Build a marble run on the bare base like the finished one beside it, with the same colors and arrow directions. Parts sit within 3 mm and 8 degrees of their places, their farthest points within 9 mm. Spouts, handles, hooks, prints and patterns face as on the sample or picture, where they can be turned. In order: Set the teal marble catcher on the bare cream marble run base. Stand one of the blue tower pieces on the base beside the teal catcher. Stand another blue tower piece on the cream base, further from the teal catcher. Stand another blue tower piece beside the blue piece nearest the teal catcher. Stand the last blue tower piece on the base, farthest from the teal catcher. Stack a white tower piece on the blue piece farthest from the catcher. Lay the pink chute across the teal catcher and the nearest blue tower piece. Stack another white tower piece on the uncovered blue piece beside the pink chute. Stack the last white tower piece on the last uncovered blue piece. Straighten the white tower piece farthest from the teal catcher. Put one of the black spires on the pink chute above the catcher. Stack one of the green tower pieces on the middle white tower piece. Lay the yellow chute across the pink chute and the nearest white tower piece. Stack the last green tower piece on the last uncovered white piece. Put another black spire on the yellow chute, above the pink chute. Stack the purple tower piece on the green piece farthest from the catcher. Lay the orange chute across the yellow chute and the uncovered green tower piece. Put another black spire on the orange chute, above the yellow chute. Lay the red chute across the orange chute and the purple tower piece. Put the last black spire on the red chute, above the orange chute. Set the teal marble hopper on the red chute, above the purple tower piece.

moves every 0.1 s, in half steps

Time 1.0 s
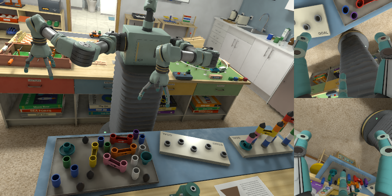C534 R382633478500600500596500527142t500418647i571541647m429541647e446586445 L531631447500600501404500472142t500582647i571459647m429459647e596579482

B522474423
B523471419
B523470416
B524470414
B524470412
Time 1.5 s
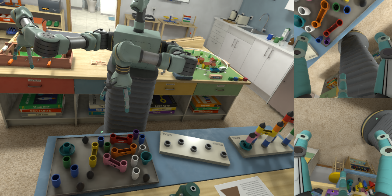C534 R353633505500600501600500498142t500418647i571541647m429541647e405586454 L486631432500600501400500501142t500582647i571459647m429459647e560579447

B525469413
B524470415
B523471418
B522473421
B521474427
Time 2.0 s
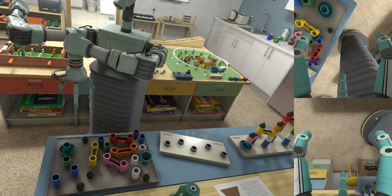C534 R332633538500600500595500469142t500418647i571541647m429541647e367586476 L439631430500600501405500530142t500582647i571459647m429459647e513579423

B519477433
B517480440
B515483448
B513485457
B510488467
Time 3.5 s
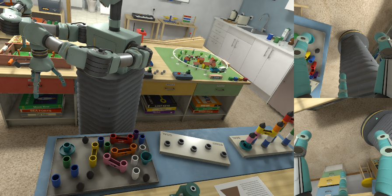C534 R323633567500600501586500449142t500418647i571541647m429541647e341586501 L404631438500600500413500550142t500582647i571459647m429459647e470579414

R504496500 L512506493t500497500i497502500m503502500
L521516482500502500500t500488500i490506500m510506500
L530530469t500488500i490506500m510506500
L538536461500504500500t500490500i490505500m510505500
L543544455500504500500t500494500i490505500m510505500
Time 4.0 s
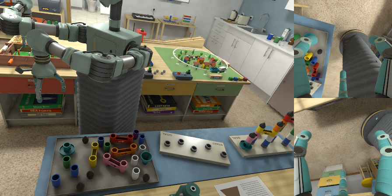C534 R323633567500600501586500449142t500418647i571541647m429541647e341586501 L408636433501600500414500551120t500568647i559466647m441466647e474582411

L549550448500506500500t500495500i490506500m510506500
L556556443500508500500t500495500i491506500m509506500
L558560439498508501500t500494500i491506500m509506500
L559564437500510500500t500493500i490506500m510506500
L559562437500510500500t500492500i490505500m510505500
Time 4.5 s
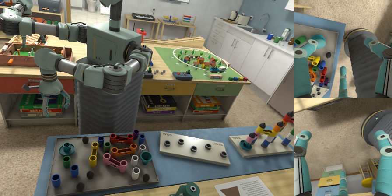C534 R324633567500600501586500449142t500418647i571541647m429541647e341586501 L419649420500600500417500556090t500559647i544475647m456475647e487589406

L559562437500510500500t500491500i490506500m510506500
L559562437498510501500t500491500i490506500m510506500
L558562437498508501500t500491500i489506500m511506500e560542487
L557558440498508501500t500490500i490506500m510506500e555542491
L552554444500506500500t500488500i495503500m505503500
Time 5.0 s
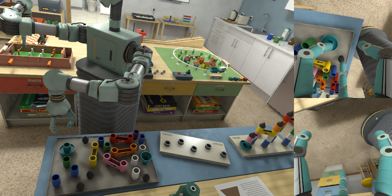C534 R324633567500600501586500449142t500418647i571541647m429541647e341586501 L431662407500600500421500562058t500544647i529483647m471483647e500597402

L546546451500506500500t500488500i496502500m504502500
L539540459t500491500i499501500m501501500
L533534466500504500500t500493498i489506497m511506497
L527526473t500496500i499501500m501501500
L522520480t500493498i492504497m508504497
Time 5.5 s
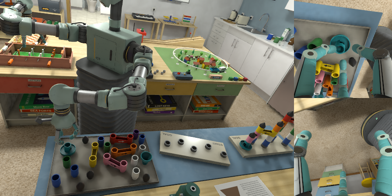C534 R324633567500600501586500449142t500418647i571541647m429541647e341586501 L438671399500600500423500564040t500531646i523487646m477487646e508602402

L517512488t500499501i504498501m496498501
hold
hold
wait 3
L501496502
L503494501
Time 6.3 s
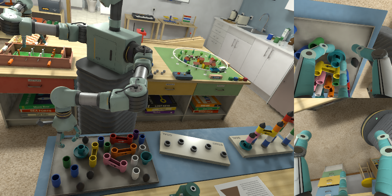C534 R324633567500600501586500449142t500418647i571541647m429541647e341586501 L440672397500600500423500564044t500531647i526485647m474485647e509603402

hold
hold
hold
L512498501500488500500
L520498500498474501500
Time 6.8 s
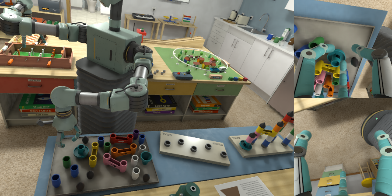C534 R324633567500600501586500449142t500418647i571541647m429541647e341586501 L440671397501600500421500562044t500531647i526485647m474485647e510603402

L531498501499454503500
L536498502499438503500
L540498502501424502500
L541498499500418500500
L541498499500416500500
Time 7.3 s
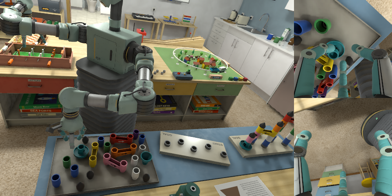C534 R324633567500600501586500449142t500418647i571541647m429541647e341586501 L448671397500600500402500517044t500531647i526485647m474485647e517605402

L541498499500418500500
L538498501500426500500
L536498502500436500500
L529496500500450500500
L525498502500464500500
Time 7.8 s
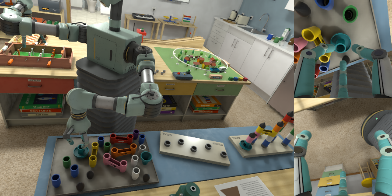C534 R324633567500600501586500449142t500418647i571541647m429541647e341586501 L454671397500600499404500472044t500531647i526485647m474485647e525608403

L515498500500478500500
hold
hold
hold
L501514502
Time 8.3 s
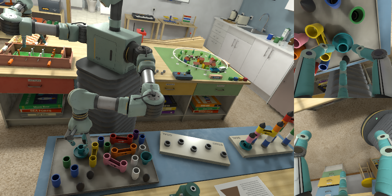C534 R324633567500600501586500449142t500418647i571541647m429541647e341586501 L456671397500600499407500462044t500531647i526485647m474485647e526609403

L500528500502502499500
L502542499
L502542499t500495500i496502500m504502500
L503534501t500487500i490506500m510506500
L502522504t500493498i493504498m507504498
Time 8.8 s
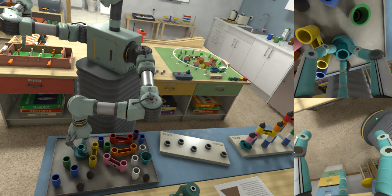C534 R324633567500600501586500449142t500418647i571541647m429541647e341586501 L456680397501600501407501463031t500523647i521488647m479488647e525613404

L503510501t500497500i498501500m502501500
Lt500496498i495502498m504502498
Lt500487496i485508494m514508494
L503496501t500480491i476514487m524514487
L503476503t500479489i474515484m527515484
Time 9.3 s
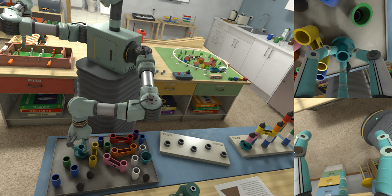C534 R324633567500600501586500449142t500418647i571541647m429541647e341586501 L456680397501600500407501463025t500520646i518490646m481490646e525614404

L508450503
L519414504
L538396507t500480490
L579408515500498500500e577452510
L618436524e612468525
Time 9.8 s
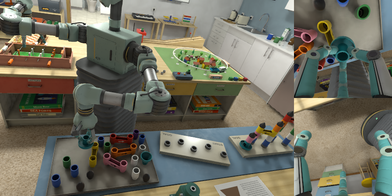C534 R323633567500600501586500449142t500418647i571541647m429541647e341586501 L464664398500600500407500463025t500519646i518490646m482489646e532605403

L649466530500496500500e641482542
L658482535e648488557
L659488539
L657490542502498499500
L655490545502496499500
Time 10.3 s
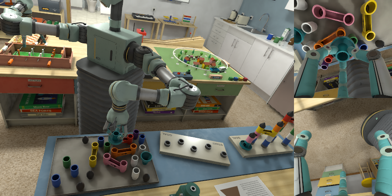C534 R324633567500600501586500449142t500418647i571541647m429541647e341586501 L497660406500600500408500461025t500519646i518490646m482489646e563601416

L654490546
L655488549500496500500
L654488552500496500500
L653488555499496498500
L650490556501496497500
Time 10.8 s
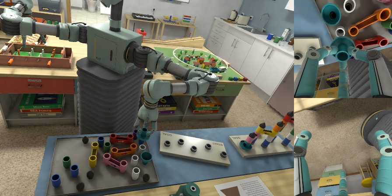C534 R324633567500600501586500449142t500418647i571541647m429541647e341586501 L530658416500600500409500458025t500519646i518490646m482489646e591597444

L648490557501496497500e575476659
L644490559
L629490554
L611492549500498500500
L582492538
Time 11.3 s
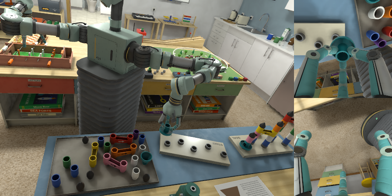C534 R324633567500600501586500449142t500418647i571541647m429541647e341586501 L557657428500600500410500457025t500519646i518490646m482489646e603591478

L560494528i474513484
L536496517e502498534
hold
hold
hold
hold
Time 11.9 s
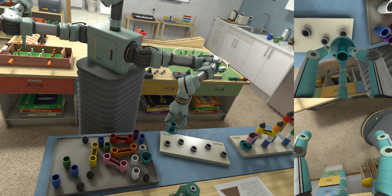C534 R324633567500600501586500449142t500418647i571541647m429541647e341586501 L563656430500600500410500456025t500519646i518489646m482489646e604590487

hold
hold
L499498503
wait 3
L499512498
L498526495
L499540492
L500542489
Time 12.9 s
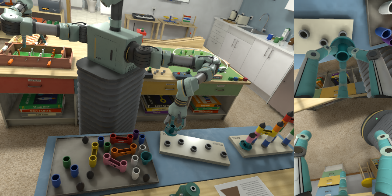C534 R324633567500600501586500449142t500418647i571541647m429541647e341586501 L563660430500600500410500456025t500519646i518489646m482489646e604591485

L500542491500498500500
L499542492
L499542492
L499542492e497520477
L499534494e500516485
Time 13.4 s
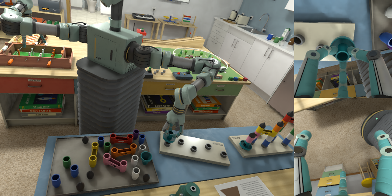C534 R324633567500600501586500449142t500418647i571541647m429541647e341586501 L563670427500600500410500455025t500519646i518489646m482489646e604593481

L499524498
L500514500
L501516502
L501522502
L501530502
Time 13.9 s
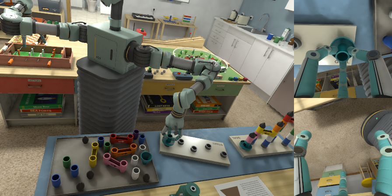C534 R324633567500600500586500449142t500418647i571541647m429541647e341586501 L563674427500600500410500455025t500519646i518489646m482489646e604595479

L502542504
L501546502
L503542501i476515486
hold
hold
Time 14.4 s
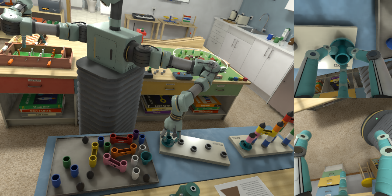C534 R323634567500600500586500449142t500418647i571541647m429541647e341586501 L562679426501600500411500455024t500518645i518490645m481490646e603595477

hold
L502514504t500486493i481511490m520511489
L501508502t500495498i493504497m507504497
L499506503t500501500i500500501m500500501
Lt500502500i501499500m499499500
L501502502t500503500i502499500m498499500
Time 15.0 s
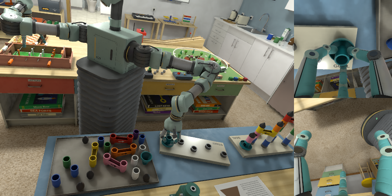C534 R324633567500600501586500449142t500418647i571541647m429541647e341586501 L562680426500600500411500455028t500520645i520489646m479489646e603595477

L501494502t500504500i502498499m497498499
L501478502t500508500i506496500m495497500e501500508
L499464503t500508501i505497501m496497500e503496512
Re501504497 L499446503m498498501e502494514
L492436501i501499501e502488510
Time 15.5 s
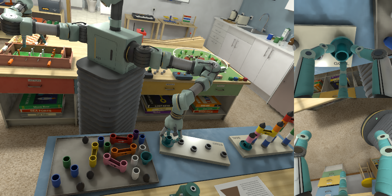C534 R324633567500600501586500449142t500418647i571541647m429541647e341586501 L562675426500600500410500455043t500529646i526485646m474486646e604595479

L461438502500496500500e497496484
L421450500500490500500e490506448
L384474499500482500500
L364498499500478500500
L368514499500478500500
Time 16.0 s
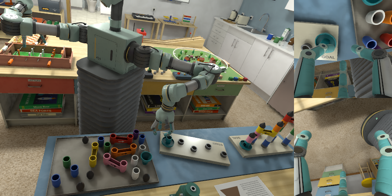C534 R324633567500600501586500449142t500418647i571541647m429541647e341587501 L546667426500600500414500448043t500529646i526485646m474485647e601596467

L386522500501482502500
L414522503501488502500
L438518503501492502500
L465510505
hold
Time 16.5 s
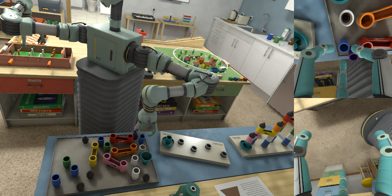C534 R324633567500600501586500449142t500418647i571541647m429541647e341586501 L527671426500600501420501441043t500529646i526485646m474485647e593598447

hold
hold
L502518499
L504538498
L504554498
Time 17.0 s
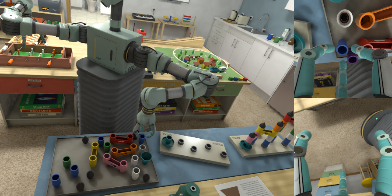C534 R324633567500600501586500449142t500418647i571541647m429541647e341586501 L527675426500600501420500440043t500529646i526485646m474485647e592599446

L503556501t500497500i497502500m504502500
L501542502t500489500i490506500m510506500
L501526502
L501510502t500498499i496502498m505503498
L501504502t500492496i488507494m513507493
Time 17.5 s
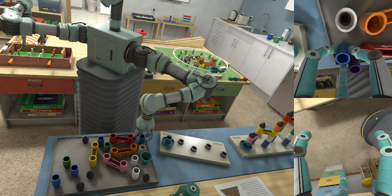C534 R324633567500600501586500449142t500418647i571541647m429541647e341586501 L527683426500600501420500440028t500522646i520489646m481490646e591600444

Lt500484492i479512488m522512487
L500496500t500480490i475514485m525514484
L501476502m524513485
L507450501t500482491
L533424501
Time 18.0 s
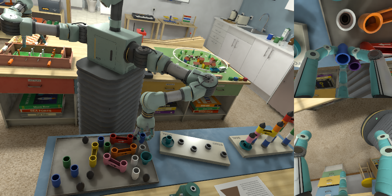C534 R324633567500600501586500449142t500418647i571541647m429541647e341586501 L527678425500600500420500441025t500520645i519490645m482490645e591599445

L565412498e544486584
L600412499e556486617
L626420503e553488639
L646440510e546484648
L654464517499500498500e533480643
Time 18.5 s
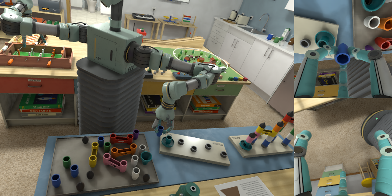C534 R324633567500600501586500449142t500418647i571541647m429541647e341586501 L551662426499600500420500440025t500520645i519490645m482490645e602596470

L656486525e523478636
L649504530499500498500e511480620
L628526533e505490594
L601548530
L570550524
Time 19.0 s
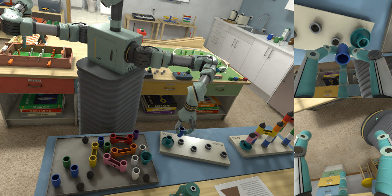C534 R324633567500600501586500449142t500418647i571541647m429541647e341587501 L578667432499600500420500440025t500520645i519490645m482490645e605593494

L547542517
L526526510
hold
hold
hold
L500510504
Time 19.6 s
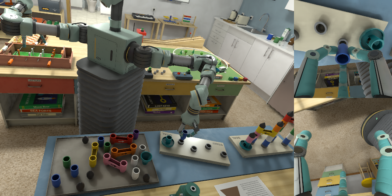C534 R324633567500600501586500449142t500418647i571541647m429541647e341587501 L583671433500600500420500440025t500520645i519490645m482490645e605594497

L500520504
L500524504
L501520502
L501516502
L501516502e501514497
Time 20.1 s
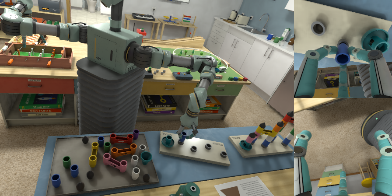C534 R324633567500600501586500449142t500418647i571541647m429541647e341587501 L583676433500600500420500440025t500520645i519490645m482490645e605596497

L501524502e502516495
Re501500497 L501530502e499520494
L501540502
L501546502
L503544503
